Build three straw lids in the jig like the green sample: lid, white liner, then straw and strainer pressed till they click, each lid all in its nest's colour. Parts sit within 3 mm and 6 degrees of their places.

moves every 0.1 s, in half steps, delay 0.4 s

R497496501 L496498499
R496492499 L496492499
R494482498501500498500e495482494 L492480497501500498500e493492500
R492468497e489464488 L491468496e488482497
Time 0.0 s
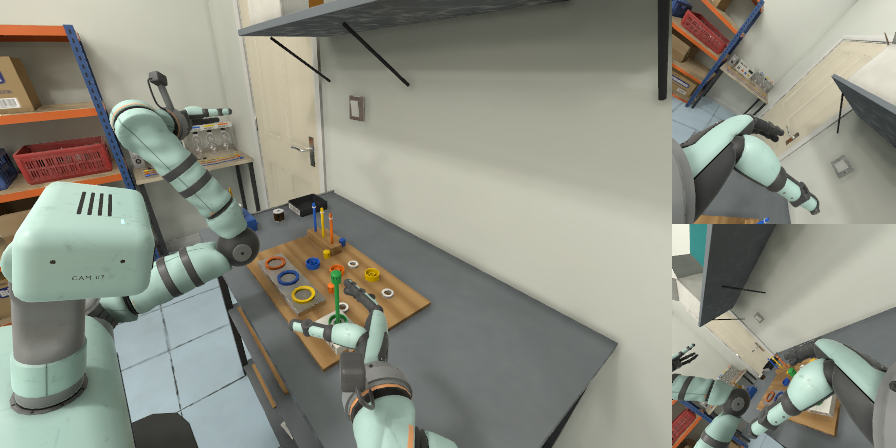C528 R494568320426505567567506574080t513490603i518589604m503590605e514620224 L433523428578501563562481424081t513510603i518411604m503411605e442586387

R491456496e485452487 L487458494e483474496
R493450496e485446490 L491452496e481468497
R496444499e487438491 L496444499e480462494
R497444501e488438492 L499446502500500500500e480462494
R499452502e488446492 L499454502e481468497
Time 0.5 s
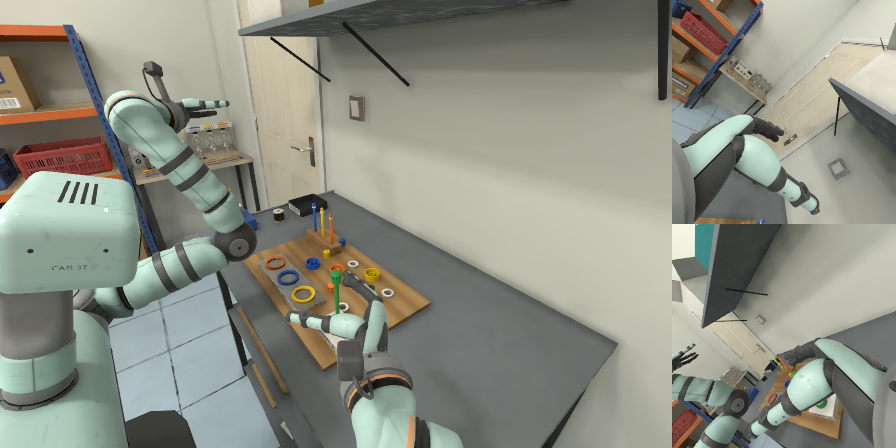C528 R494563319425505567567505574080t513490603i518589604m503590605e513615222 L432518427578500563562481424081t513510603i518411604m503411605e441582386

R497458501e487452494 L497458501e482472498
R497458501e489454495 L496458502e483470496
R497456501e491452496 L496458502e483470496
R497460501e491456496 L497462501e483472496
R497460501e491456496 L497460501e483472496
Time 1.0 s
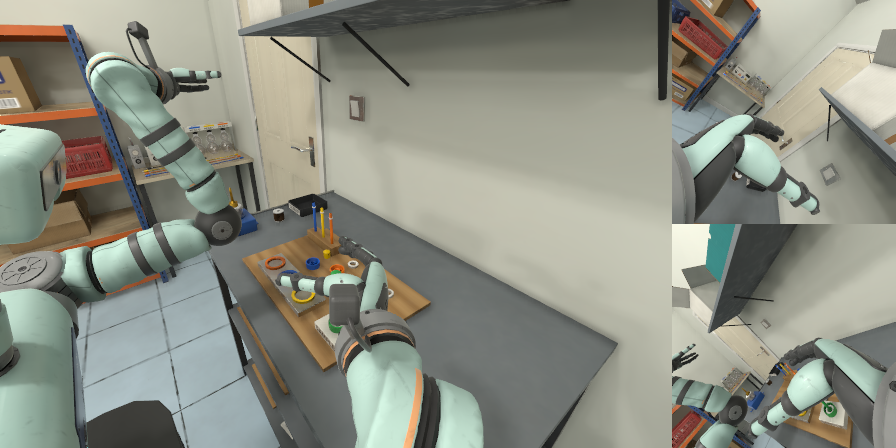C528 R493549319425505566567505574080t513490603i518589604m503590605e510599220 L431504427578500563562481424081t513510603i518411604m503411605e435571384

R499460502e491454496 L497460501e483470496
R499460502e491454496 L497460501e482470498
R497458501e492454497 L498460503e482468498
R497460501e491458499 L498462503e485470497
R499460502e493456500 L498462503e485468497
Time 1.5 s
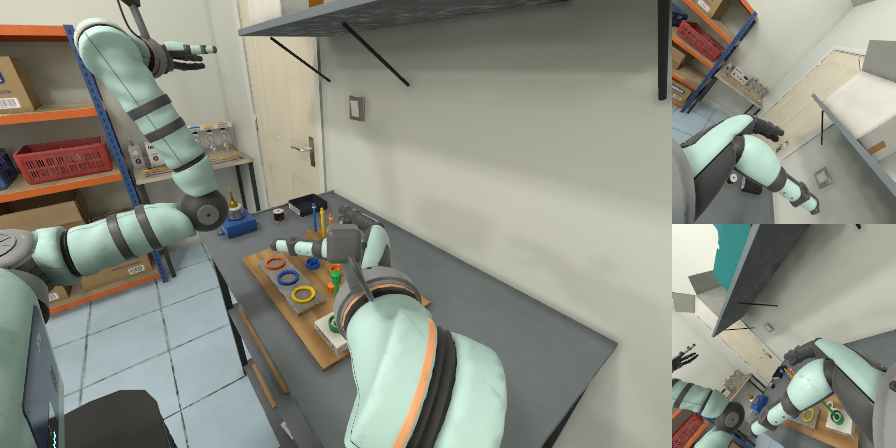C528 R493538319425505566567505574080t513490603i518589604m503590605e507586218 L431493427578500563562482424081t513510603i518411604m503411605e431561383

R499462502e494456498 L501462503e485468497
R498464503e494458498 L501466503e487472498
R498472503e492464497 L499472502499500502500e487476498
R499480502e491472496 L498482503e488486499
R499492502499500502500 L498494503
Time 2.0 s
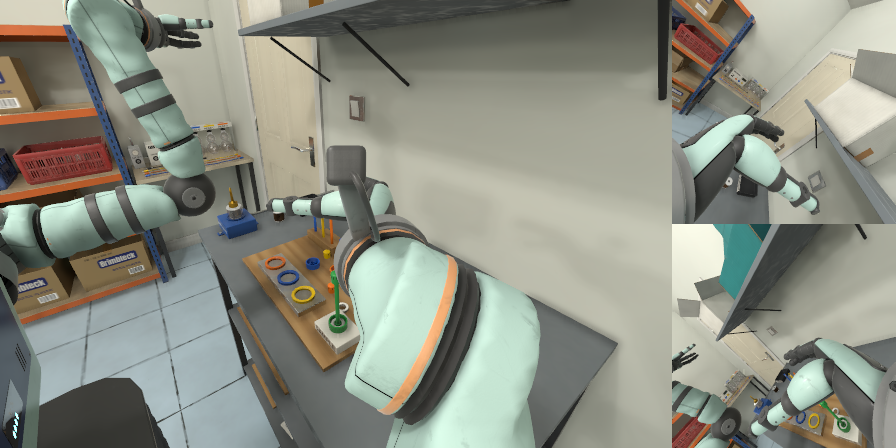C528 R494527319425505566567505574080t513490603i518589604m503590605e504574217 L432482428578500563562482424081t513510603i518411604m503411605e427552381

hold
R499498502
hold
hold
L494494498 B501499500
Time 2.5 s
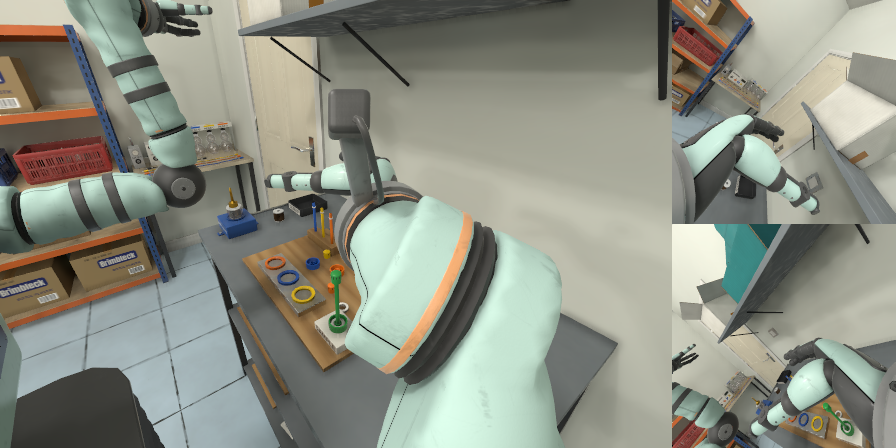C528 R494523320425505566567506574080t513490603i518589604m503590605e502565216 L432478428578501563562482424081t513510603i518411604m503411605e424547381

B504493500
B510482500
B516470500
B522460500
B527453499
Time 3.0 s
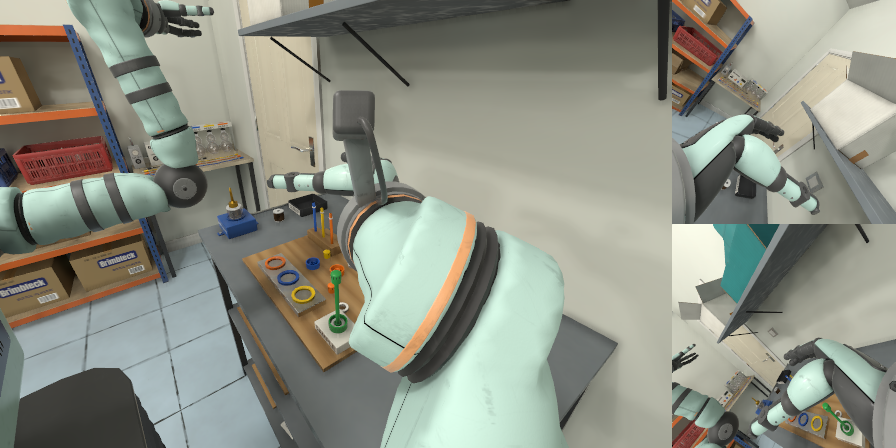C528 R495523320425505566567506574080t513490603i518589604m503590605e502566216 L433478428578501563562482424081t513510603i518411604m503411605e424547381

L508494491500500500500 B529449499
B529447499
B529449500
L486496500 B526454500
B522461500
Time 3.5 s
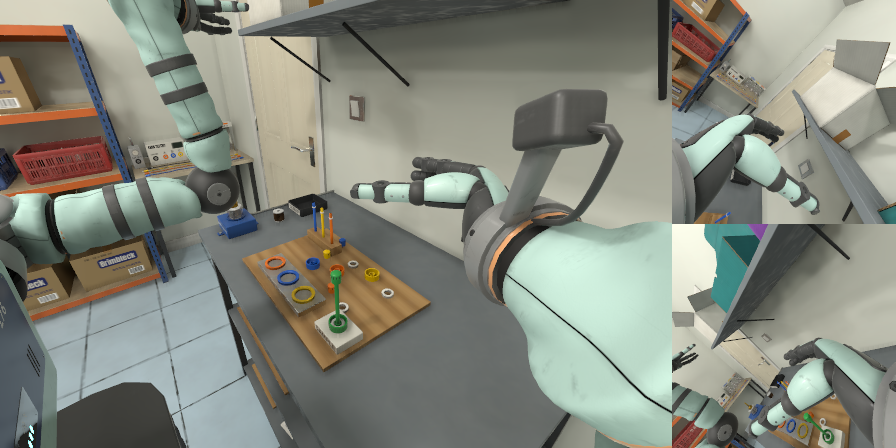C528 R517523311426505567567506574080t513490603i518589604m503590605e521566209 L455478420578501563562482424081t513510603i518411604m503411605e443547373

B517470499
B511481499
hold
hold
B500500500
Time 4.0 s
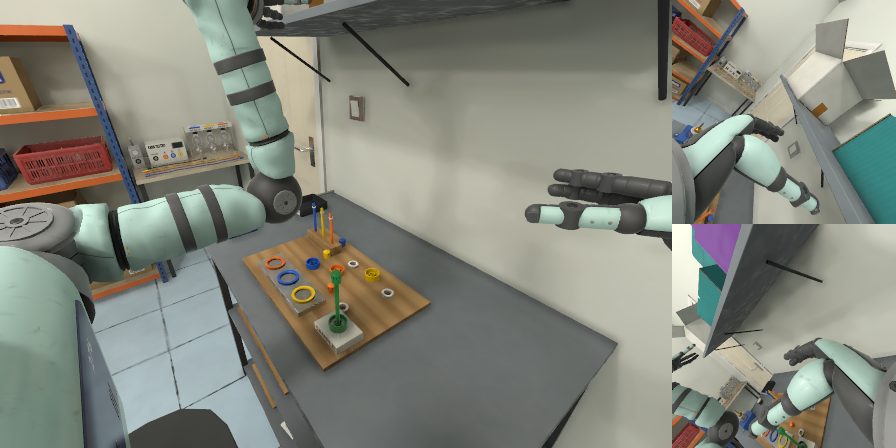C528 R544523300426504567567506574080t513490603i518589604m503590605e549565197 L483478409578501563562482424081t513510603i518411604m503411605e471547363

E510508
L511498495 E534528
E567555
E599582
E620599
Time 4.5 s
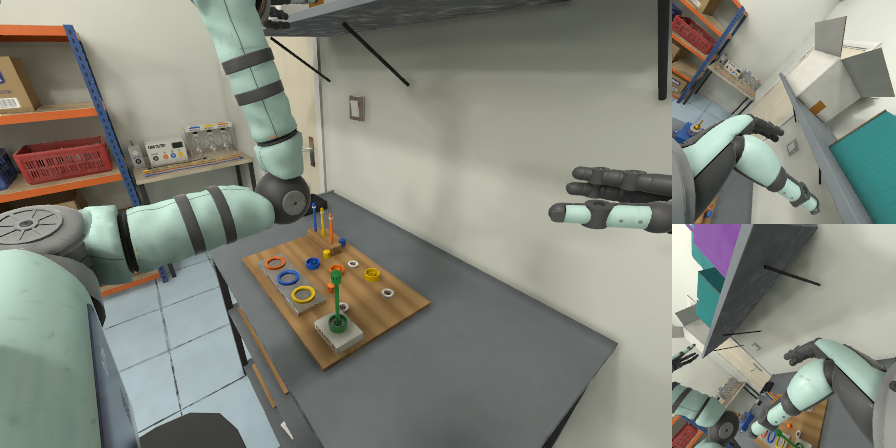C528 R545522300426505567567506574080t513490603i518589604m503590605e554565195 L483478409578500563562481424081t513510603i518411604m503411605e476547361

E626604
E615594
E588573
E552543
hold
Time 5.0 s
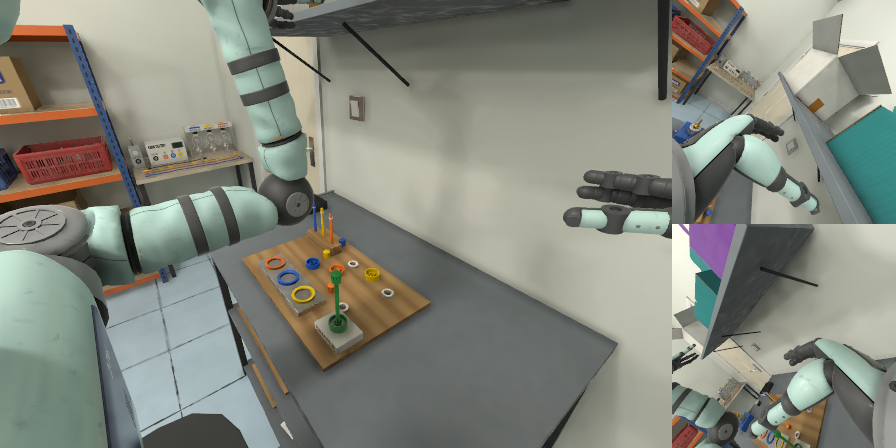C528 R547523299426505567567506574080t513490603i518589604m503590605e554566195 L486478408578501563562481424081t513510603i518411604m503411605e476547360

hold
hold
hold
hold
hold
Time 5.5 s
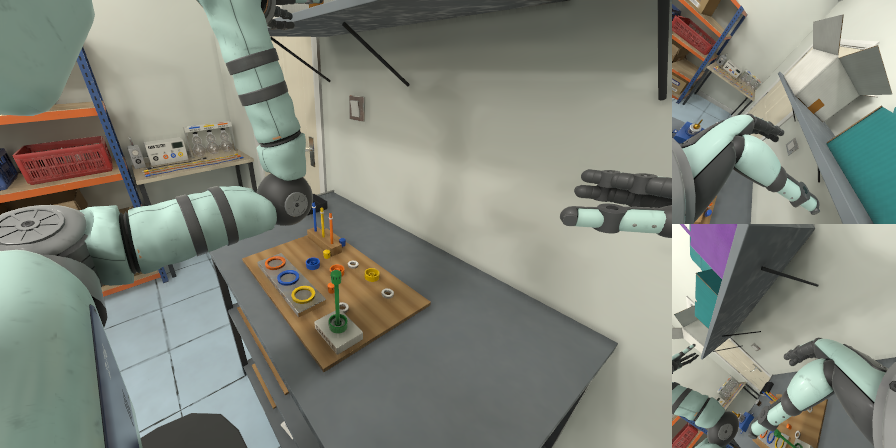C528 R547523299426505567567506574080t513490603i518589604m503590605e554566195 L486478408578501563562481424081t513510603i518411604m503411605e476547360

hold
L499500506502502502500
L504506522509504507500
L509518541517510515500e458542552
L517532556522516523500e433560572
L523552565526524532500e408574580
L527578564529532542500e378582581
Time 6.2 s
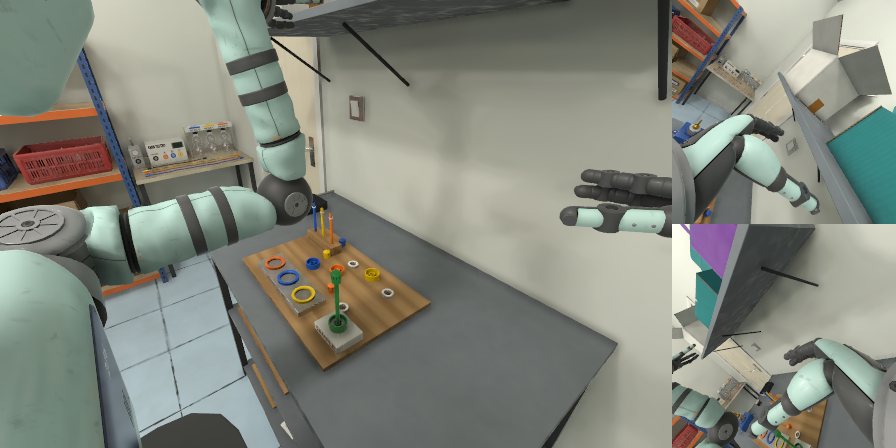C528 R547523299426505567567506574080t513490603i518589604m503590605e554566195 L486478408578501562561482423081t513510603i518411604m503411605e476547361

L529604554526538548500e348584576
L525634540519546554500e326572563
L516662524509552557500e311554545
L501682508499554557500e308530526
L483686493486550553500e317504508
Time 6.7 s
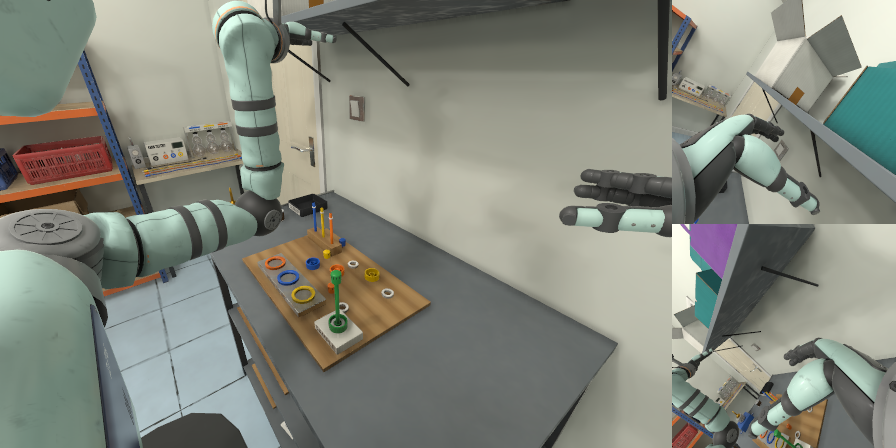C528 R547523299426505567567506574080t513490603i518589604m503590605e554566195 L493491423587511549547514413081t513510603i518411604m503410605e456563379

L466676479477544546500e337478494
L457656471472536537500e362464486
L454628469470528529500e394454485
L457598473473520523500e425456486
L468562479480512515500e452464490
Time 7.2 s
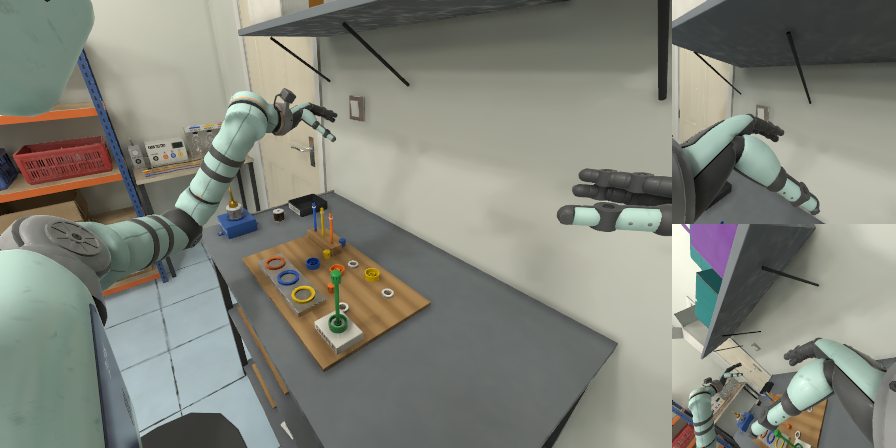C528 R546523299426505567567506574080t513490603i518589604m503590605e554566195 L496537427584553510493530405081t513510603i518411604m503410605e407575389

L482530487487506510500
hold
L498500498
hold
hold
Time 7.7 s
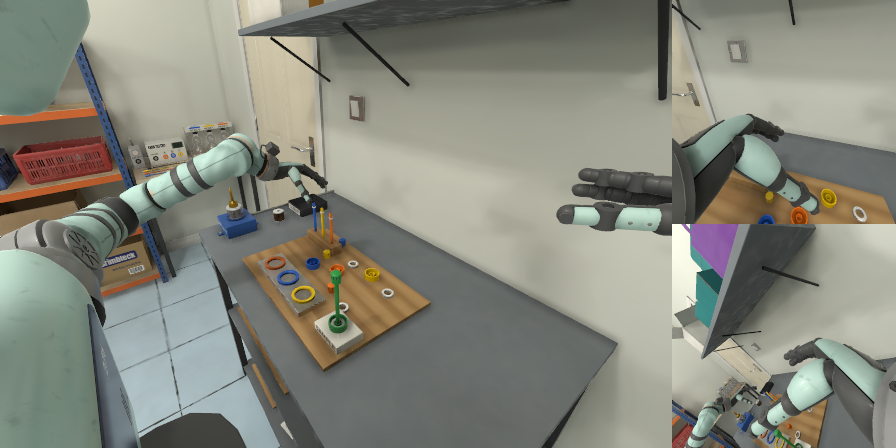C528 R546522299426505567567506574080t513490603i518589604m503590605e554566195 L485569419568570478467503406081t513510603i518411604m503410605e380566385

hold
hold
L497494496
L497492496
L497494496
hold
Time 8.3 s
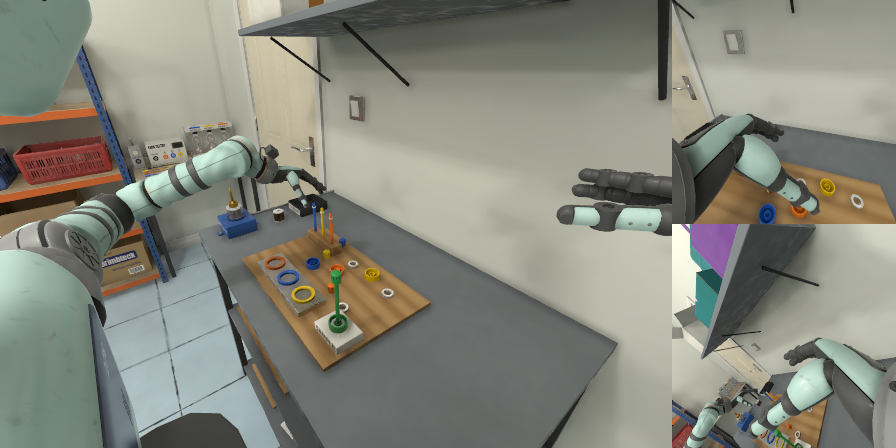C528 R546523299426505567567506574080t513490603i518589604m503590605e554566195 L484571419566571476466500406081t513510603i518411604m503410605e379565385

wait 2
Li499500500m500506500
Li498500500m500528495
Li496500500m501547477
Li496500500m502543464
Lm503524467
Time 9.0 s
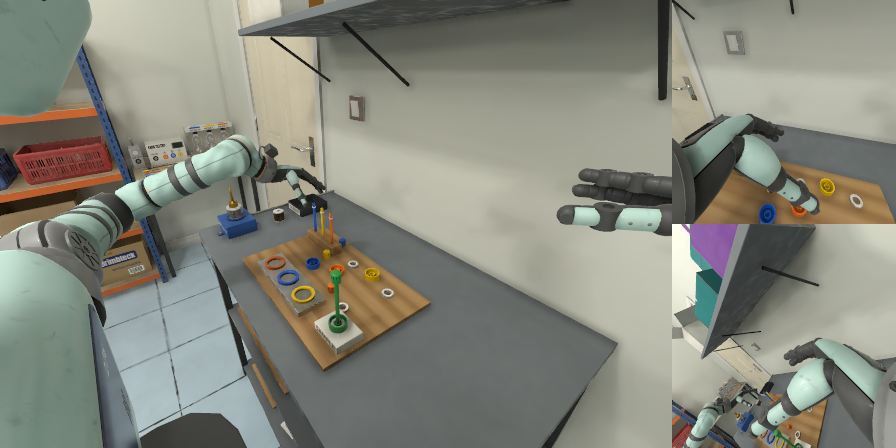C528 R547523299426505567567506574080t513490603i518589604m503590605e554566195 L484571418566571476466500406081t513510603i518411604m503411605e379564385

Lm502508481
hold
Lm500501495
L502498498t500498501i500503501
L514510498500498498500t500496501i500505501
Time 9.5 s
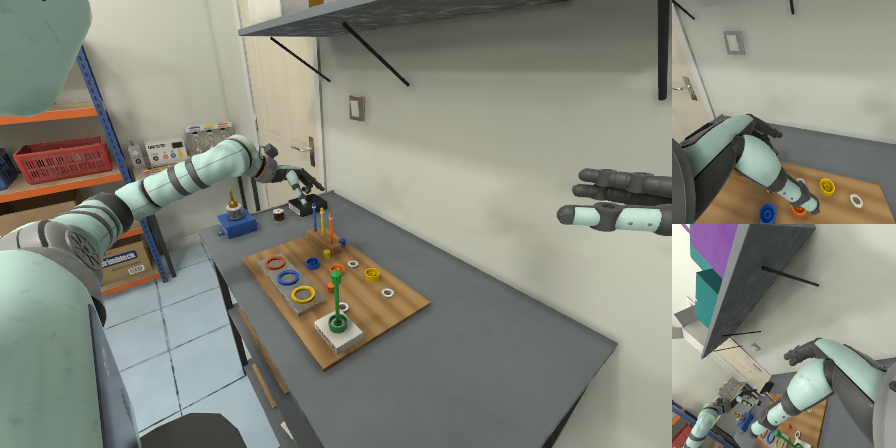C528 R547523299426505567567506574080t513490603i518589604m503590605e554566195 L484571418566571476466500406061t513510603i513412604m505462570e379564385

L528528495t500495501
L536550496499496496500t500494502i500504501m500500499
L540568497499494496500t500478503i500519502m500500498
L538576498499494496500t500499500i500497499m500499500
L538578496499494494500t500484501i500512500m500500499
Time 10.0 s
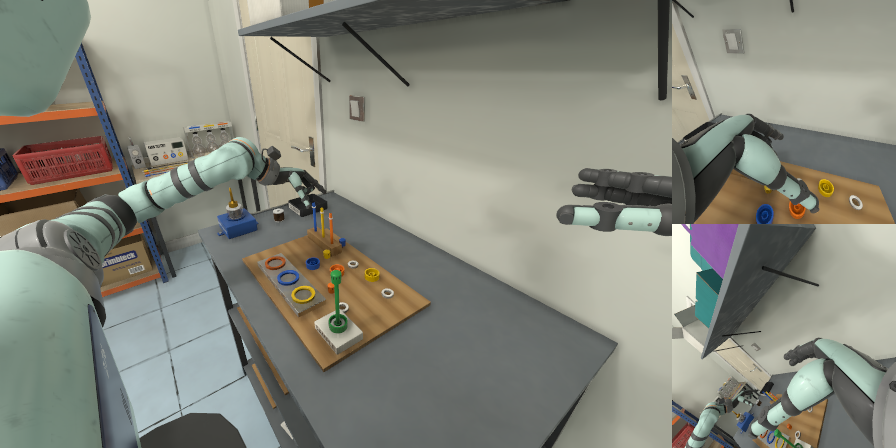C528 R546523299426505567567506574080t513490603i518589604m503590605e554566195 L486573418567570476466500406055t513508604i513417606m505464563e380565385

L536580496499494494500t500510498i500486497m500500501
L534580496499494496500t500492500i500503500m500500499
L534580496499494496500t501475497i501520497m500500497
L536578496499494496500t500503499i500492498m500500501
L530566495499494496500t500516498i500480497
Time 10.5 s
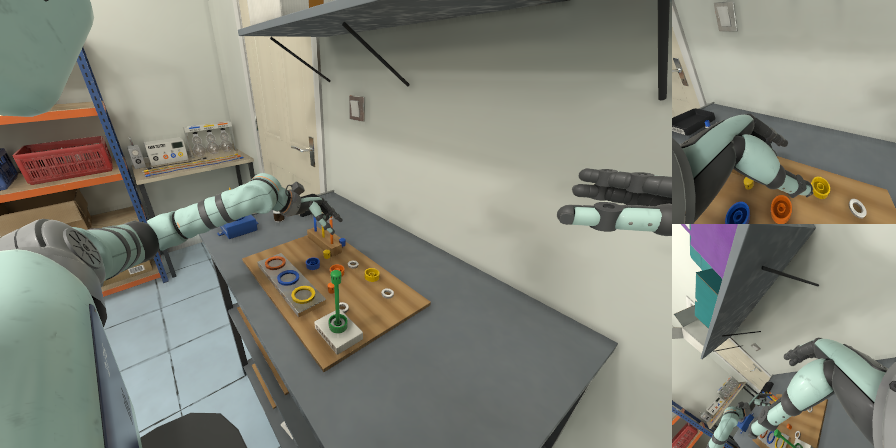C528 R547523299426505567567506574080t513490603i518589604m503590605e554566195 L497593418571567478471500404033t513494606i513432608m505463562e389580383

L524550496500494498500i499474497m500500502
L516534497
L510520498500498498500
L504506499
hold
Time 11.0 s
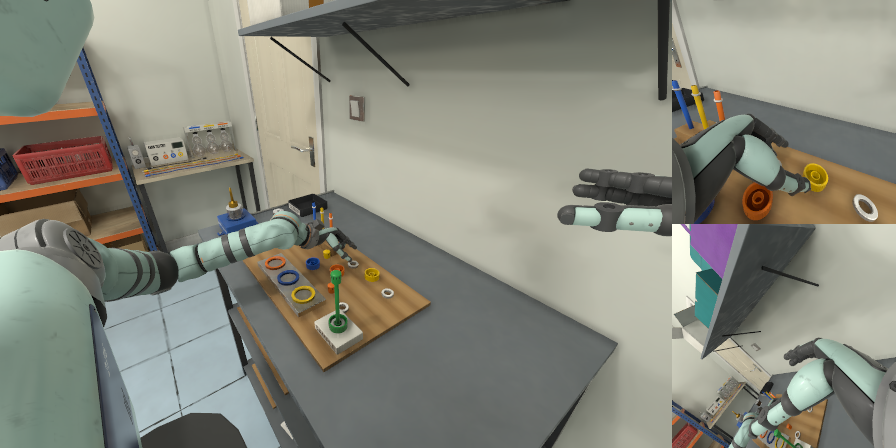C528 R547523299426505567567506574080t513490603i518589604m503590605e554566195 L506614417574565481476500403039t513497606i513427608m505464562e399596377

hold
R498498498
hold
L510508496502500500500t500494500i500499499
L527526493t500488500i500505499
L537536492t500488500i500505499
L539534490t500489500
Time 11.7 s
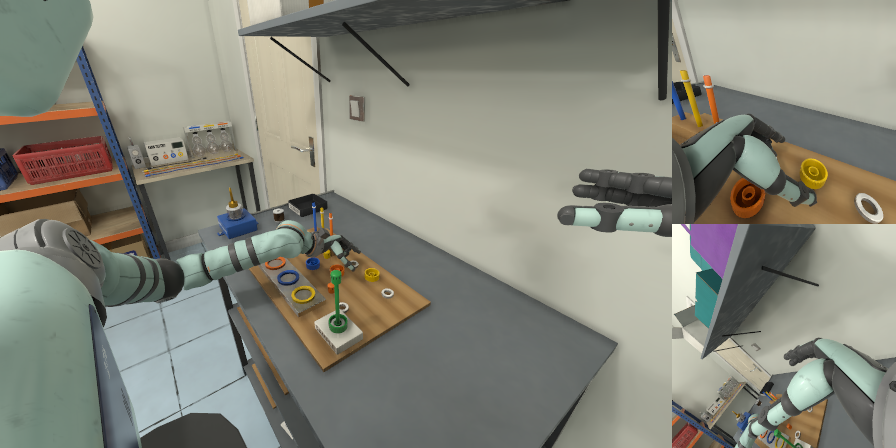C528 R547523299426505567567506574080t513490603i518589604m503590605e554566195 L509618417575564482477499403050t513505604i513421607m505464562e402599374

L533526491t500489500i500505499
L523518492t500490500i500509499
L513510494t500496500i500510500
L506502497t500499500i500504500
L502500500i500502500
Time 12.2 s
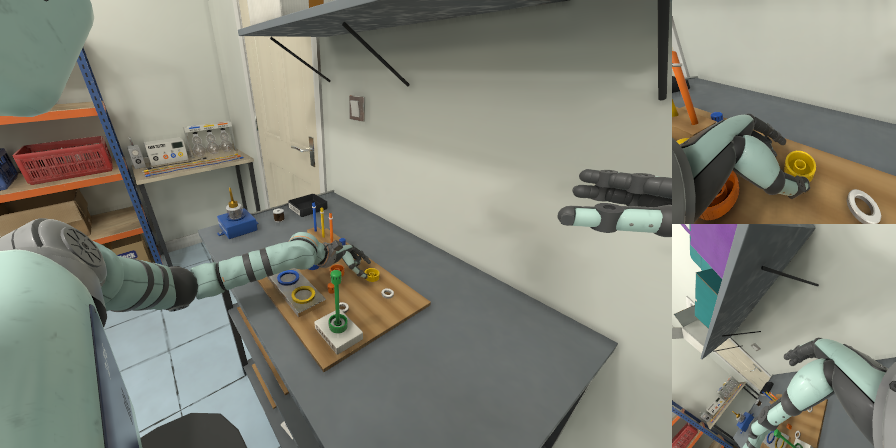C528 R547523299426505567567506574080t513490603i518589604m503590605e554566195 L517626416575564482477500403033t513491605i513427606m505464562e409603372

Lt500492499i501507499m500500498
Lt500486497i501513498m500500497
Lt501484496i502515497
Lt501483496i502517497m500500497
Lm500500497
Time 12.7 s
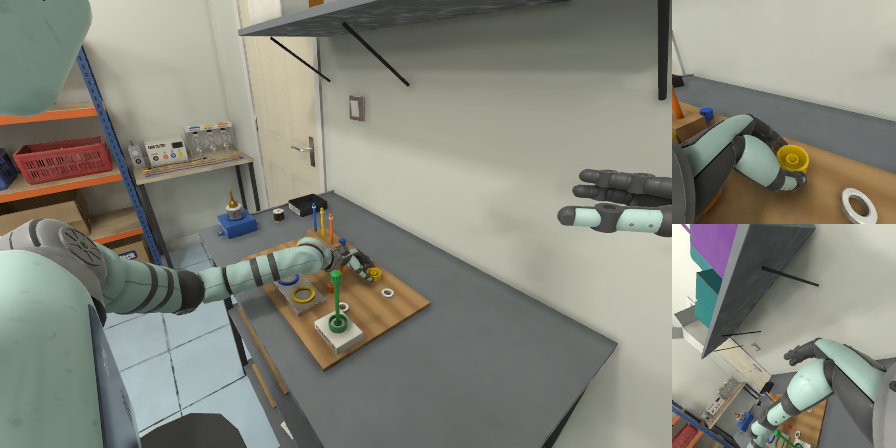C528 R547523299426505567567506574080t513490603i518589604m503590605e554566195 L520629415575564483477500403024t513486605i513435605m505464562e414604370

hold
Lm500500497
L498494498
L498484498
L491470497m500500498
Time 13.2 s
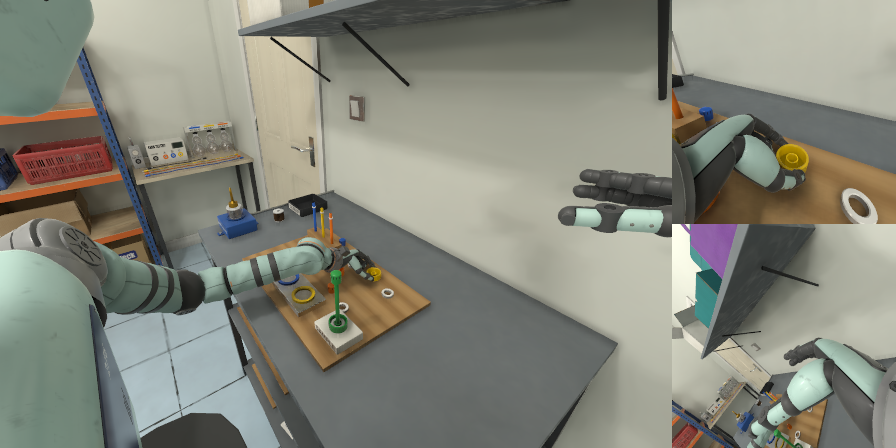C528 R547523299426505567567506574080t513490603i518589604m503590605e554566195 L520629415575564483477500403021t513483604i513436605m505463558e414604370

L461458484
L426452472
L407458463m500499499
L400470460e400492484
L400482460500500498500e397488478
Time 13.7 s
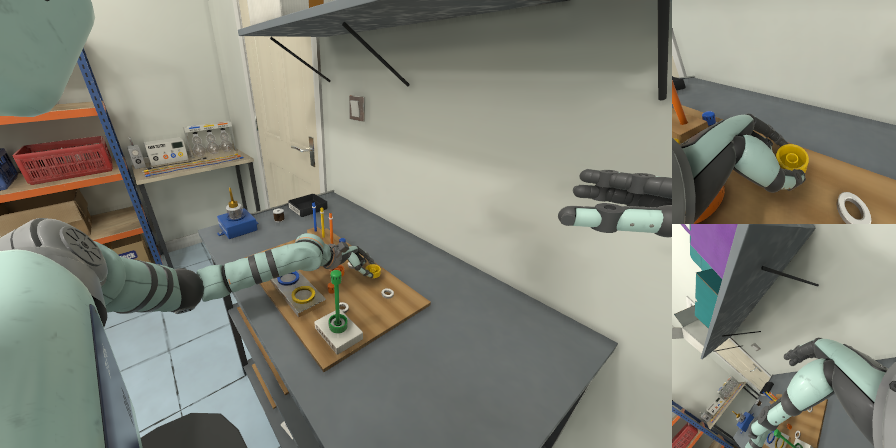C528 R547523299426505567567506574080t513490603i518589604m503590605e554566195 L519625414575564483477500403021t513483604i514436605m505463555e413603371

L400488460
L398494458
L402496459
L415498463
L430498471502500498500
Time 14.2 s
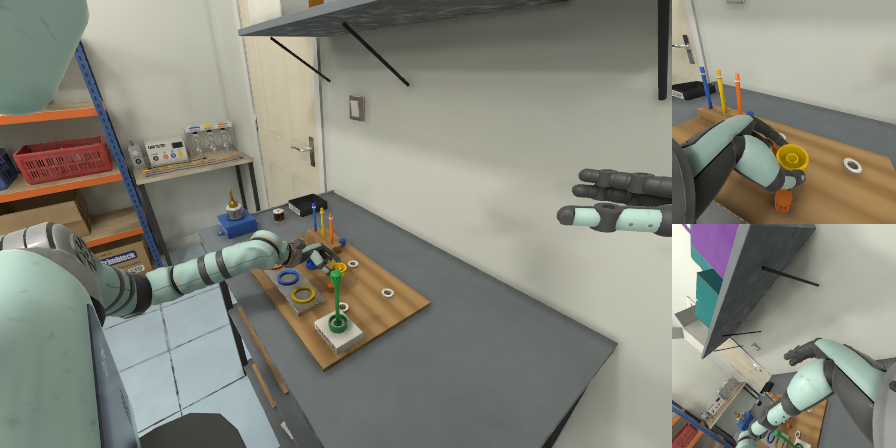C528 R546523299426505567567506574080t513490603i518589604m503590605e554566195 L493617404575564483478501402022t513483604i514436605m505462553e388602367

L452500480
L470500489
L485498494
hold
hold
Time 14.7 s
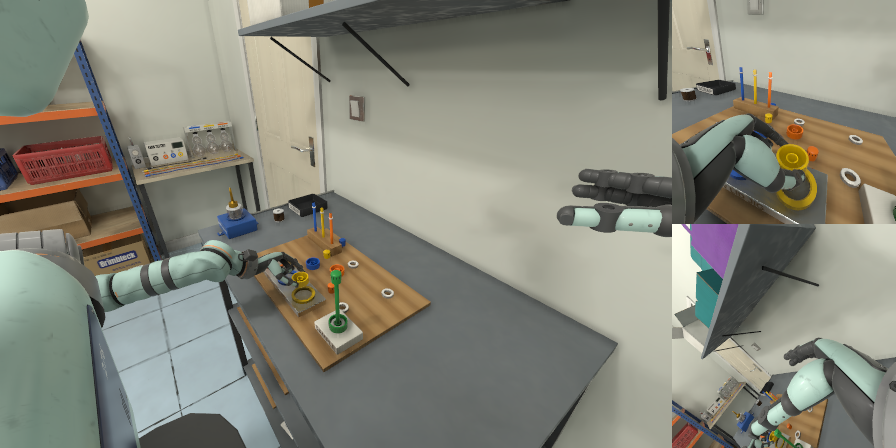C528 R546523299426505567567506574080t513490603i518589604m503590605e554566195 L471616395576563484478502402022t513483604i514436605m505462553e364597356

hold
L512510496498502502500
L525520492497502505500
L523522492t502483496i501517496m500500499
L515520495
L506516497
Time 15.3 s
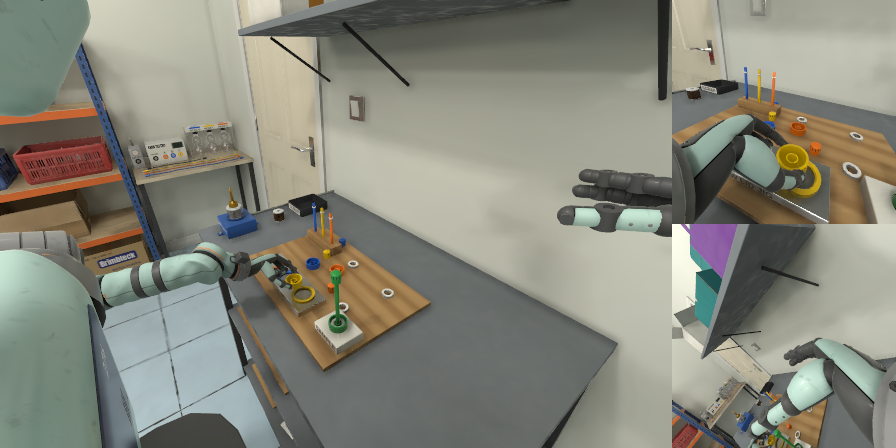C528 R547523299426505567567506574080t513490603i518589604m503590605e554566195 L468616394576563484478502403022t513483604i514436605m505462553e360595353

L500514498
L498510498
L498506498
hold
hold
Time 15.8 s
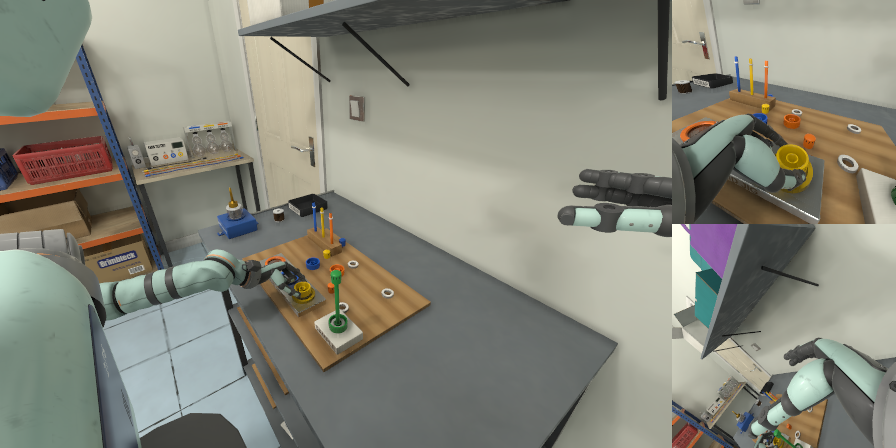C528 R547523299426505567567506574080t513490603i518589604m503590605e554566195 L473622393575564482477500403022t514484604i513436605m505462552e365600353

Lt499484497
hold
hold
L498494498
L498488498
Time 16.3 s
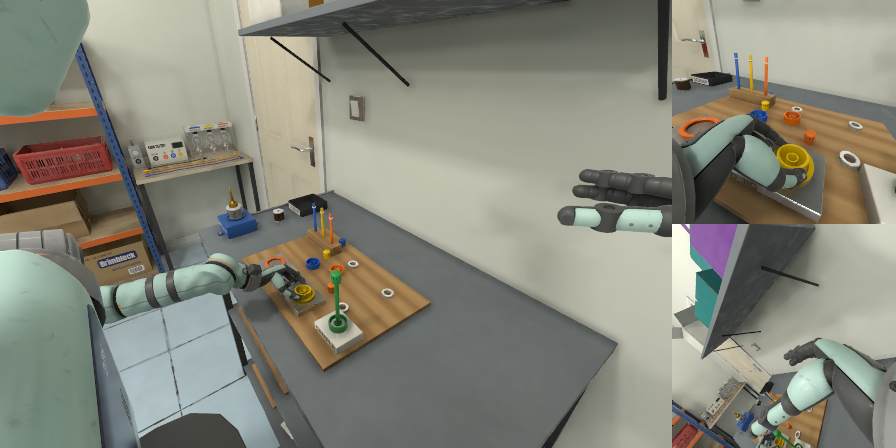C528 R547523299426505567567506574080t513490603i518589604m503590605e554566195 L473624393575564482477500403021t515483604i513436605m505462552e365601352

L500480498e498490511
L500474498
L500476498
L498482500
L498488500
L498492498
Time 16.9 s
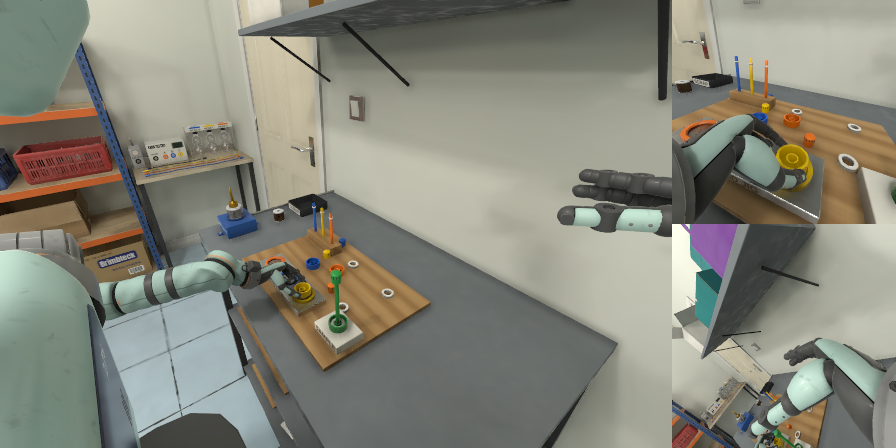C528 R547523299426505567567506574080t513490603i518589604m503590605e554566195 L473622393574564482477500403022t514483605i513436605m505462552e365600354

hold
hold
hold
L500502500506500497500t499483496
L502508502511498494500
